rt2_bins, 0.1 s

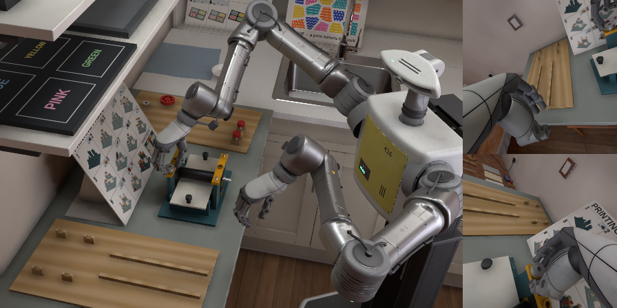R 675 -248 143, -1 -2 -100, 97 23 -1, 31, tips 15 27 134, 26 74 135, 6 74 136, -11 45 68. L 526 57 183, 0 -1 -100, -100 3 0, 30, tips 15 -28 134, 25 -74 135, 7 -73 135, -11 -74 131. Base. Camera 1001 1096 1235, -29 -75 -60, -95 32 6

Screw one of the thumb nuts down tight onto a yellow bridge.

0 128 128 128 128 128 153 178 128 128 128 128 128 128 128 128 128 128 128 128 128 128 128 128 128 128 182 128 128 128 128 128 128 128 128 128 128 128 128 128 128 128
